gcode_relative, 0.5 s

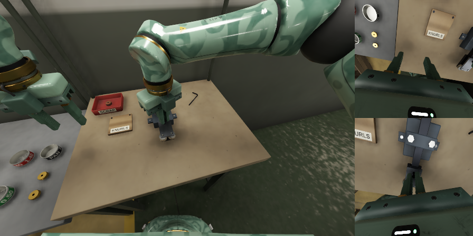R 436 46 92, 0 -1 -100, 65 -76 1, 8. L 375 287 148, -1 0 -100, 25 -97 0, 54. Base. Camera 186 1 391, 65 0 -76, 0 -100 0

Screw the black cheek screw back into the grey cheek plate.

T1 G91 G1 X0.1 Y0.1 Z-8.7 A0.0 B0.0 C-2.0 S0.0
